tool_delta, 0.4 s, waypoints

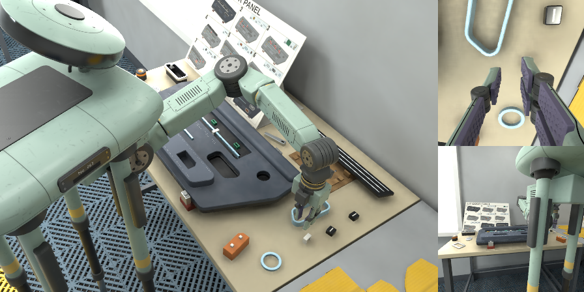R 236 1005 769, -1 100 1, 70 1 -71, 24. Base. Camera 1903, 0 69 72, 100 0 0

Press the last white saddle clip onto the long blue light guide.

R496527520498500498500 B500500500
